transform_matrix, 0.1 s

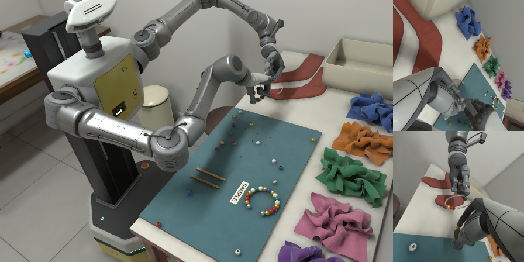R 595 223 82, 15 6 -99, 53 84 13, 0, tips 18 40 122, 19 64 123, 7 47 70, -11 44 62. L 603 308 139, 1 -98 -17, -58 -14 80, 1, tips 17 -39 134, 17 -63 135, 7 -49 68, -11 -47 60. Camera 888 -717 786, -41 64 -65, 89 45 -11
right matrix: -0.836 0.527 0.152 0.595 0.540 0.840 0.056 0.223 -0.098 0.129 -0.987 0.082; gripper: 0.000; thumb: 0.018 0.040 0.122; index: 0.019 0.064 0.123; middle: 0.007 0.047 0.070; ring: -0.011 0.044 0.062
left matrix: 0.812 -0.584 0.006 0.603 -0.097 -0.144 -0.985 0.308 0.576 0.799 -0.173 0.139; gripper: 0.001; thumb: 0.017 -0.039 0.134; index: 0.017 -0.063 0.135; middle: 0.007 -0.049 0.068; ring: -0.011 -0.047 0.060

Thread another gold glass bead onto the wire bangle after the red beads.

right matrix: -0.816 0.488 0.309 0.612 0.541 0.834 0.112 0.232 -0.203 0.258 -0.944 0.106; thumb: 0.018 0.047 0.119; index: 0.020 0.058 0.121; middle: 0.007 0.048 0.068; ring: -0.011 0.046 0.061
left gripper: 0.000; thumb: 0.025 -0.054 0.129; index: 0.020 -0.046 0.128
